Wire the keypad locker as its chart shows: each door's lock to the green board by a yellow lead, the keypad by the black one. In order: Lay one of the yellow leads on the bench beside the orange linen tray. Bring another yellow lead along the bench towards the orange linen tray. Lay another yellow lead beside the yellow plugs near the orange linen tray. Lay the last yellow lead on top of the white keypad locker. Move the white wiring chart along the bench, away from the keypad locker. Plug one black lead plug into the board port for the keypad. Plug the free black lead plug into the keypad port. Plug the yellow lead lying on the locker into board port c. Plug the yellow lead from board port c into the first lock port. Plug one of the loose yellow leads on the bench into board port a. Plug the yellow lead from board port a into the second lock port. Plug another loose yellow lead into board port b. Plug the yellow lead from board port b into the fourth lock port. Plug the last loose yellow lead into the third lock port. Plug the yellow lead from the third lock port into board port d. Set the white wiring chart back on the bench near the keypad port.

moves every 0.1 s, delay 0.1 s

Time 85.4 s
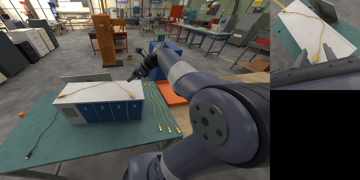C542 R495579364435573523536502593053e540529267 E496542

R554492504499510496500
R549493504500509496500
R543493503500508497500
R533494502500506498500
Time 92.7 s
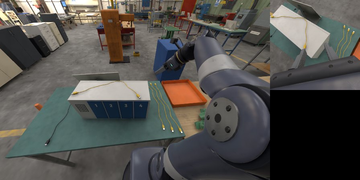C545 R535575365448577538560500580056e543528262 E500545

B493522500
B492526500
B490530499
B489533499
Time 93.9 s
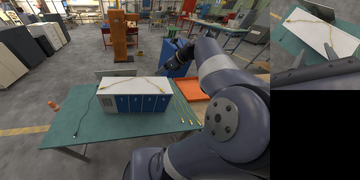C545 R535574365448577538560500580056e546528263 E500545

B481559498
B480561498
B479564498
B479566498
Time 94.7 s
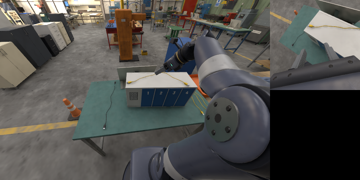C545 R535575365448577538560500580056e546528263 E500545

B477572498
B477572498
B477572498
B477572498
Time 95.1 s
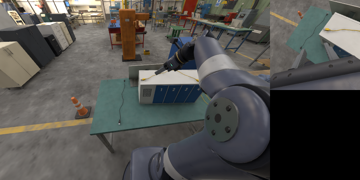C545 R535574365448577538560500580056e547528263 E500545

B477573498
B477573498
B477572498
B477571498
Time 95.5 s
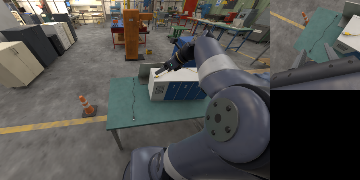C545 R535574365448577538560500580056e547528263 E500545

B477570498
B478568498
B478568498
B479566499
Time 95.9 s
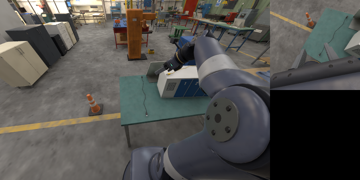C545 R535574365448577538560500580056e546528263 E500545

B479565499
B480563498
B481560498
B481558498
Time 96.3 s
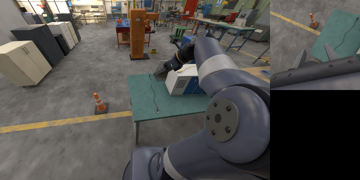C545 R535574365449577538560500580056e546528263 E500545

B482556499
B483554499
B484551499
B485547498
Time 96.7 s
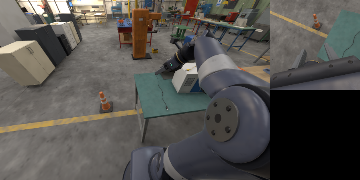C545 R535574365449577538560500580056e546528263 E500545

B485546498
B486542499
B488538499
B489534499
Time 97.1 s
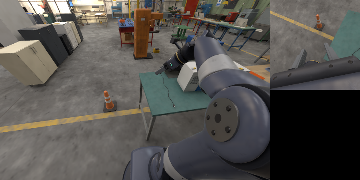C545 R535574365449577538560500580056e545528263 E500545

R502500501 B490532499
B491528500
B492525500
B493521499
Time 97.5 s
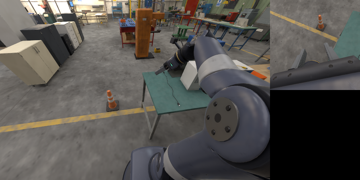C545 R535574365448577538560500580056e544528262 E500545

B494517499
B496513500
B497509500
B498506500
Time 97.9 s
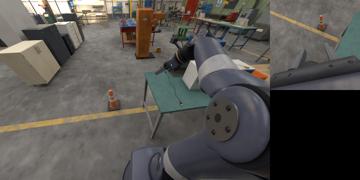C545 R535574365448577538560500580056e543528262 E500545

hold
B501502499
B502505498
B503509498
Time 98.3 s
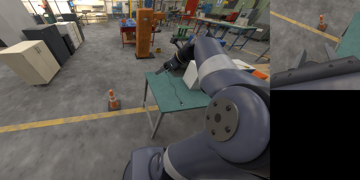C545 R535574365448577538560500580056e543528262 E500545

B504512497
B506515496
B507519494
B508522493
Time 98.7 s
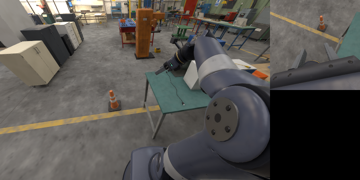C545 R535574365448577538560500580056e543528262 E500545

B508525493
B510528493
B511531491
B512534490
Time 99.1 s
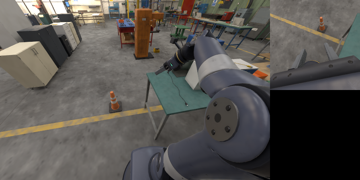C545 R535574365448577538560500580056e544528261 E500545

B513538489
B514540489
B515542488
B516545487
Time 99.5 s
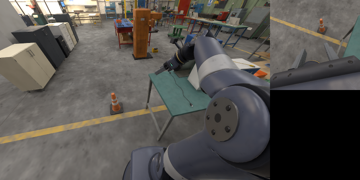C545 R535574365448577538560500580056e545528261 E500545

B517548487
B518551486
B519553485
B520555484
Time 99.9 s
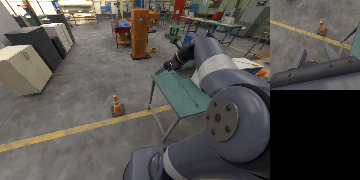C545 R535574365448577538560500580056e545528261 E500545

B520557484
B521559483
B522561483
B522562483
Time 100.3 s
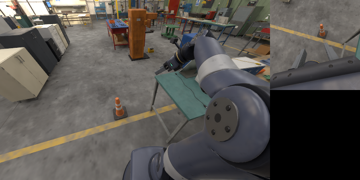C545 R535574365448577538560500580056e546528261 E500545

B523564482
B524565481
B525568481
B524568481
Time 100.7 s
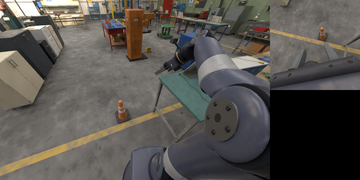C545 R535574365448577538560500580056e546528261 E500545

B525569480
B526570480
B526570480
B526571480
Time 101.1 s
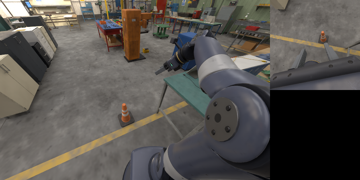C545 R535574365448577538560500580056e547528261 E500545

B526572480
B525571480
B526573479
B526571480
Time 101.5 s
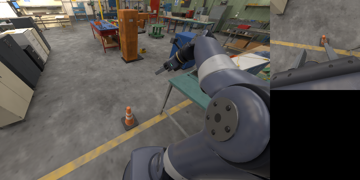C545 R535574365448577538560500580056e547528261 E500545

B526571480
B526571480
B526572479
B526571480
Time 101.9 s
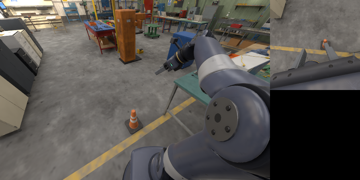C545 R535574365448577538560500580056e546528261 E500545

B525568481
B525569480
B524567481
B524567481
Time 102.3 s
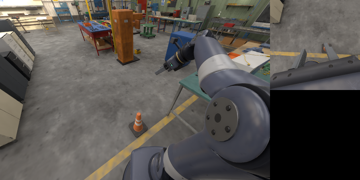C545 R535574365448577538560500580056e546528261 E500545

B523565482
B523563482
B522562482
B522560483
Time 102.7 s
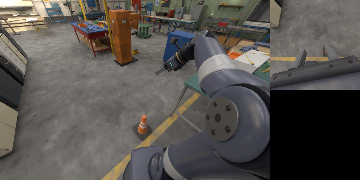C545 R535574365448577538560500580056e546528261 E500545

B520557484
B519555484
B519553485
B518550486
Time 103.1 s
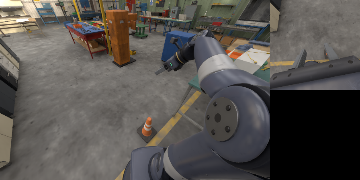C545 R535574365448577538560500580056e546528261 E500545

B518549486
B517546487
B516544488
B514541488
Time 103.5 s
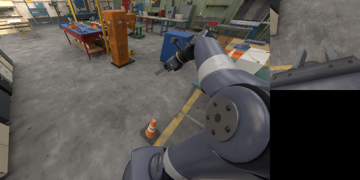C545 R535574365448577538560500580056e545528261 E500545

B513538489
B512535490
B511532491
B510529492
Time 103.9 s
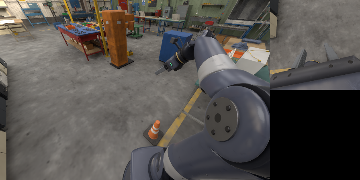C545 R535574365448577538560500580056e545528261 E500545

B509526493
B508523493
B507520494
B506516496
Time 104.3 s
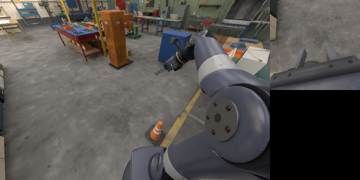C545 R535574365448577538560500580056e544528261 E500545

B505513497
B504510497
B502507498
hold
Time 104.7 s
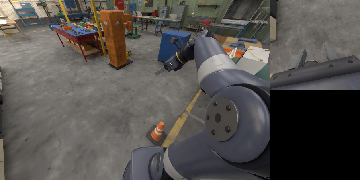C545 R535574365448577538560500580056e543528262 E500545

B501501499
B502503497
B503507494
B505510491
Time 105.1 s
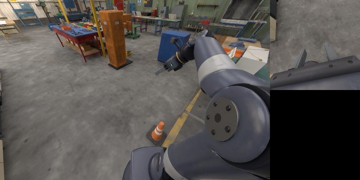C545 R535574365448577538560500580056e543528262 E500545

B507513489
B509516486
B511519483
B513522480
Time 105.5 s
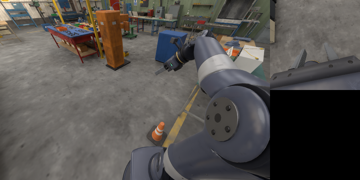C545 R535574365448577538560500580056e543528261 E500545

B514525478
B516528476
B518530473
B519533470
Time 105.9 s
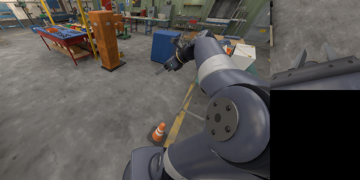C545 R535574365448577538560500580056e544528261 E500545

B520536468
B522539466
B524541464
B526543461
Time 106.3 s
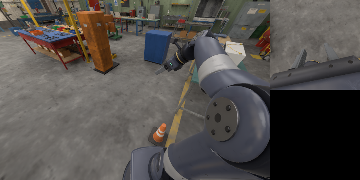C545 R535574365448577538560500580056e545528261 E500545

B527545460
B528548458
B529550455
B530551454
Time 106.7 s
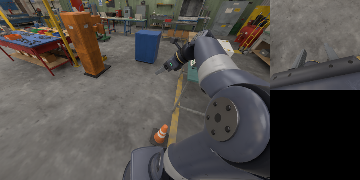C545 R535574365448577538560500580056e545528261 E500545

B532553452
B534556450
B534557449
B535559447
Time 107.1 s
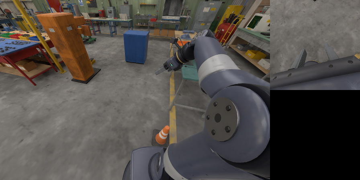C545 R535574365448577538560500580056e546528260 E500545

B536560446
B537561445
B538561445
B538562444
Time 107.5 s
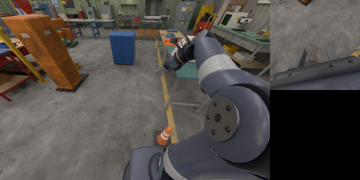C545 R535574365448577538560500580056e546528260 E500545

B539564442
B539564442
B539564443
B540566441
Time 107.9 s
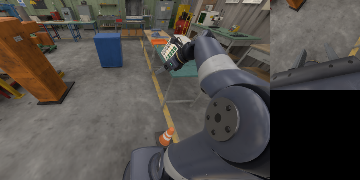C545 R535574365448577538560500580056e546528260 E500545

B540566441
B539565442
B540566441
B540565441
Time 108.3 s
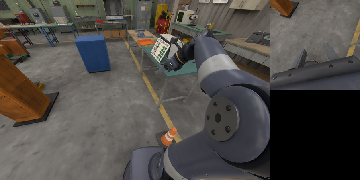C545 R535574365448577538560500580056e546528260 E500545

B539564442
B539564442
B539563443
B538562444
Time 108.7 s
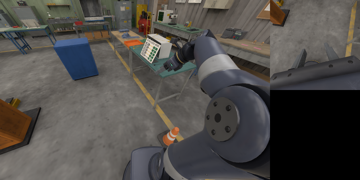C545 R535574365448577538560500580056e546528260 E500545

B537561445
B536560446
B537560446
B536559447
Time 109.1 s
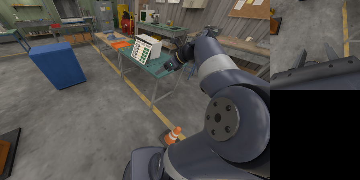C545 R535574365448577538560500580056e546528260 E500545

B534557449
B533556450
B532553452
B531551454
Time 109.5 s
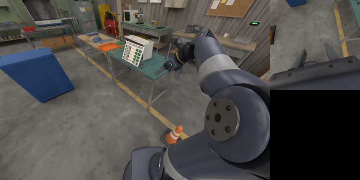C545 R535574365448577538560500580056e546528260 E500545

B530550455
B528548457
B527546459
B525543462
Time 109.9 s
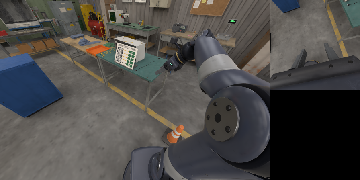C545 R535574365448577538560500580056e545528261 E500545

B524541463
B522539465
B521536468
B519533471
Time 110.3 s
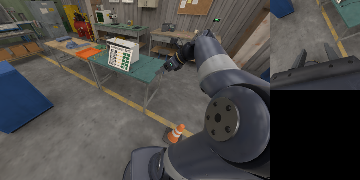C545 R535574365448577538560500580056e545528261 E500545

B518531473
B516528475
B514525478
B512522480
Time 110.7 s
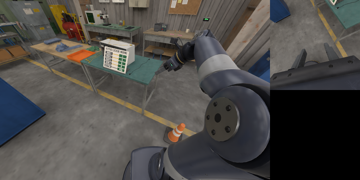C545 R535574365448577538560500580056e544528261 E500545

B511519483
B509516486
B507513489
B505510491
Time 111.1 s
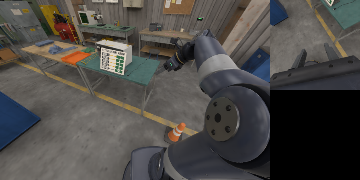C545 R535575365448577538560500580056e544528261 E500545

B504507494
hold
B501502499
B502504499
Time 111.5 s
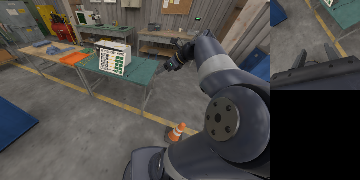C545 R535574365448577538560500580056e543528262 E500545

B505508498
B508512496
B511516495
B513520494
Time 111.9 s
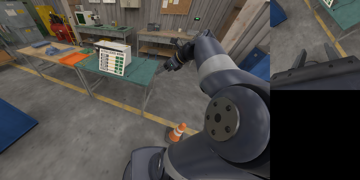C545 R535574365448577538560500580056e543528261 E500545

B516523493
B519528491
B521531490
B522534489
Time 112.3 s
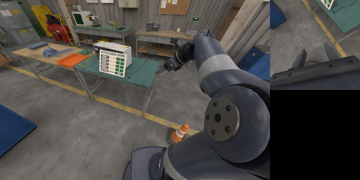C545 R535574365448577538560500580056e544528261 E500545

B525538488
B528542487
B530544486
B531546486
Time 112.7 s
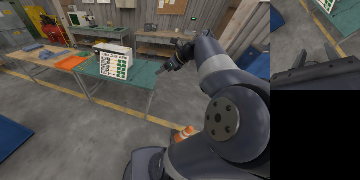C545 R535574365448577538560500580056e545528260 E500545

B533549485
B534552484
B537555483
B538556482
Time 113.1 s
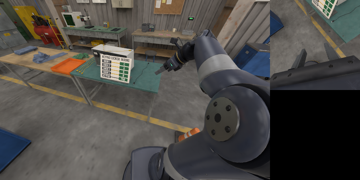C545 R535574365448577538560500580056e545528260 E500545

B539557482
B540559482
B541560481
B541562481
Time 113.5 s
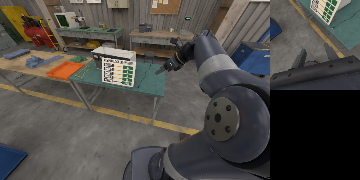C545 R535574365448577538560500580056e546528260 E500545

B541562481
B542563480
B542562480
B543562481
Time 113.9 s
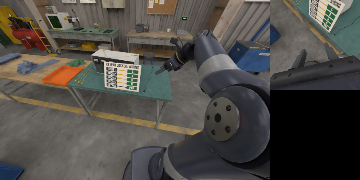C545 R535574365448577538560500580056e546528260 E500545

B542561481
B542562481
B540560481
B539558482
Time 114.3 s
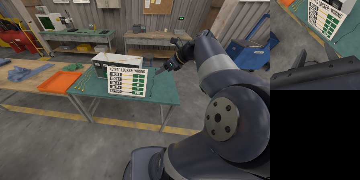C545 R535574365448577538560500580056e546528260 E500545

B539557482
B538556483
B536554483
B534551484
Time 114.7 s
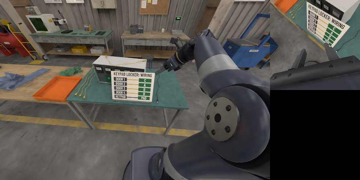C545 R535574365448577538560500580056e546528260 E500545

B533548485
B531546486
B529544486
B527541487
